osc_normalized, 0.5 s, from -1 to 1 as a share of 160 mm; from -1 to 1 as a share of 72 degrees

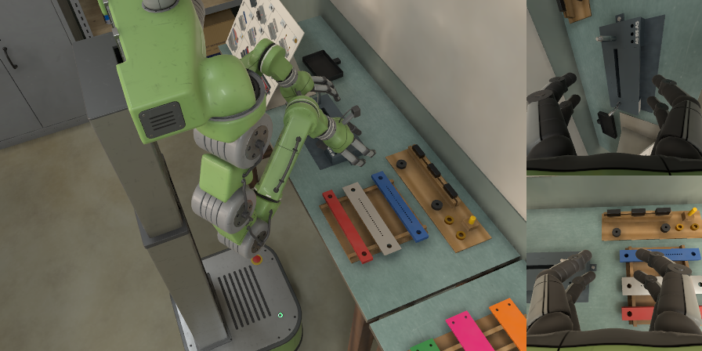R 440 -72 1006, 67 0 -74, 0 -100 0, 62, tips 18 -39 146, 18 39 147, -18 39 147, -18 -39 147. L 400 117 1010, 53 -5 -85, -84 12 -53, 108, tips 18 62 147, 18 -62 146, -18 -62 146, -18 62 146. Base. Camera -43 -822 1999, 16 60 -78, 93 -36 -8

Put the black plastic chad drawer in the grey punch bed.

[-0.054, -0.136, -0.072, 0.078, -0.006, -0.157, 0.01, 0.000, 0.000, 0.000, 0.000, 0.000, 0.000, 0.000, 0.000, 0.000, 0.000, 0.000, 0.000, 0.279, 0.361, 0.001, 0.097, 0.111, 0.058, -0.71, 0.000, 0.000, 0.000, 0.000, 0.000, 0.000, 0.000, 0.000, 0.000, 0.000, 0.000, 0.000, 0.000, 0.000, 0.000]
